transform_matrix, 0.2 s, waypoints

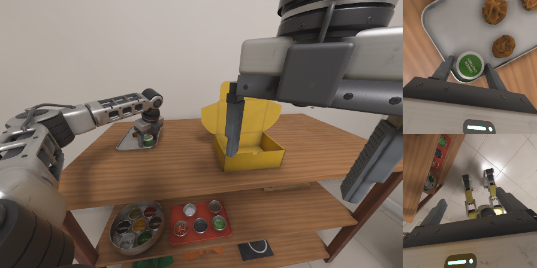R 274 54 232, 0 0 -100, 0 -100 0, 110. L 424 571 22, -2 34 -94, 100 7 0, 69. Base. Head 36 27. Camera 114 53 334, 73 52 -45, 58 -81 0
right matrix: 1.000 0.000 0.000 0.274 0.000 -1.000 0.001 0.054 0.000 -0.001 -1.000 0.232; gripper: 0.110
left matrix: -0.069 0.997 -0.022 0.424 0.937 0.073 0.342 0.571 0.343 0.003 -0.939 0.022; gripper: 0.069
base: 0.000 0.000 0.000
head: 0.623 0.467

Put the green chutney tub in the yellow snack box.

left gripper: 0.043
